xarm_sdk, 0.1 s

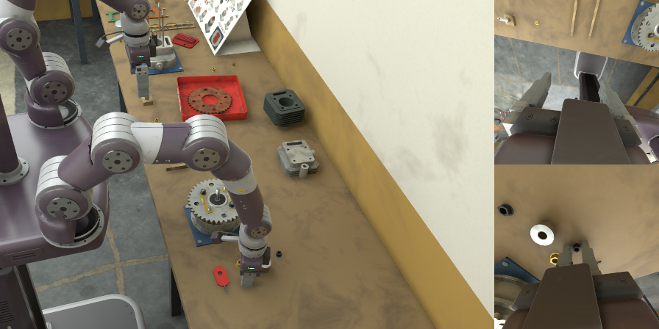R 451 -264 15, -1 0 -100, -35 -94 0, 22. L 286 220 311, 1 1 -100, -1 -100 -1, 94. Base. Camera 88 -1007 1199, 29 66 -69, 94 -32 9
right.set_servo_cartesian([450.7, -263.8, 15.4, 179.8, 0.6, -20.3])
right.set_gripper_position(200)
left.set_servo_cartesian([285.5, 220.1, 311.1, -179.6, -0.4, -0.4])
left.set_gripper_position(850)
base.move(0.0, 0.0, 0.0)

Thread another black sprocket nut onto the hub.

right.set_servo_cartesian([450.4, -263.8, 16.3, 180.1, 0.5, -20.3])
left.set_servo_cartesian([284.9, 220.3, 311.2, -179.6, -0.4, -0.4])
base.move(0.0, 0.2, 0.0)
